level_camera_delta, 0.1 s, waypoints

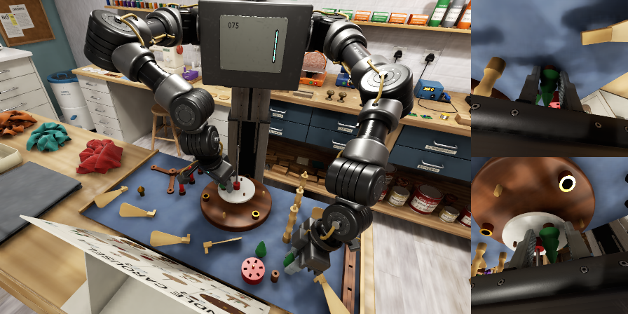R -23 495 534, 25 93 28, -74 0 67, 44. L 153 559 323, -37 93 8, -21 0 -98, 28. Camera 587, 2 59 81, 100 -3 0

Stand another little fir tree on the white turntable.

R496442500500500499500 L505437502500500500490
